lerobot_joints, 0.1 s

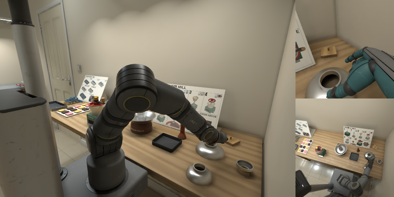R joints -71 -39 -112 122 -25 -3 36, 453 -268 937, 58 38 -72, 55 -83 0, 50, tips 13 -2 104, 13 84 105, 5 37 62. Torso joints 522. Base. Camera -211 -391 1301, 77 58 -26, 60 -80 -1
{"j1.pos": -70.7, "j2.pos": -39.2, "j3.pos": -112.0, "j4.pos": 122.4, "j5.pos": -25.3, "j6.pos": -3.0, "j7.pos": 36.0, "grip.pos": 61, "thumb_x.pos": 12.8, "thumb_y.pos": -2.0, "thumb_z.pos": 104.3, "index_x.pos": 13.0, "index_y.pos": 83.8, "index_z.pos": 105.1, "middle_x.pos": 5.1, "middle_y.pos": 36.6, "middle_z.pos": 62.3, "t1.pos": 521.6, "forward.pos": 0.0, "left.pos": 0.0, "turn_left.pos": 0.0}

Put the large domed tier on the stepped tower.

{"j1.pos": -81.4, "j2.pos": -38.0, "j3.pos": -120.7, "j4.pos": 122.2, "j5.pos": -22.4, "j6.pos": -8.8, "j7.pos": 36.4, "grip.pos": 52, "thumb_x.pos": 12.8, "thumb_y.pos": 0.7, "thumb_z.pos": 105.3, "index_x.pos": 13.0, "index_y.pos": 78.6, "index_z.pos": 106.0, "middle_x.pos": 5.1, "middle_y.pos": 36.6, "middle_z.pos": 61.8, "t1.pos": 521.5, "forward.pos": 0.0, "left.pos": 0.0, "turn_left.pos": 0.0}
